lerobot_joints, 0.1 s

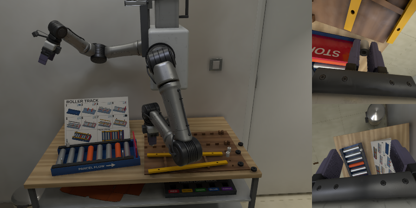R joints 77 18 -52 90 48 -107 52, 635 -90 540, 50 0 -87, 0 -100 0, 94. L joints -17 33 -61 141 0 -105 -103, 90 118 138, 0 0 -100, -19 98 0, 18. Torso joints 520. Base. Camera 95 1270 810, -2 -93 -37, -100 4 -3
{"right_j1.pos": 77.4, "right_j2.pos": 17.6, "right_j3.pos": -51.8, "right_j4.pos": 89.9, "right_j5.pos": 47.6, "right_j6.pos": -107.1, "right_j7.pos": 51.8, "right_grip.pos": 100, "left_j1.pos": -17.0, "left_j2.pos": 32.5, "left_j3.pos": -60.9, "left_j4.pos": 141.2, "left_j5.pos": -0.2, "left_j6.pos": -104.9, "left_j7.pos": -103.3, "left_grip.pos": 19, "t1.pos": 519.6, "forward.pos": 0.0, "left.pos": 0.0, "turn_left.pos": 0.0}

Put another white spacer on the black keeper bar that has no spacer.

{"right_j1.pos": 77.4, "right_j2.pos": 17.6, "right_j3.pos": -51.8, "right_j4.pos": 89.9, "right_j5.pos": 47.6, "right_j6.pos": -107.1, "right_j7.pos": 51.8, "right_grip.pos": 100, "left_j1.pos": -11.3, "left_j2.pos": 30.2, "left_j3.pos": -55.0, "left_j4.pos": 139.5, "left_j5.pos": 7.5, "left_j6.pos": -108.0, "left_j7.pos": -106.6, "left_grip.pos": 17, "t1.pos": 519.9, "forward.pos": -0.1, "left.pos": 0.0, "turn_left.pos": 0.0}
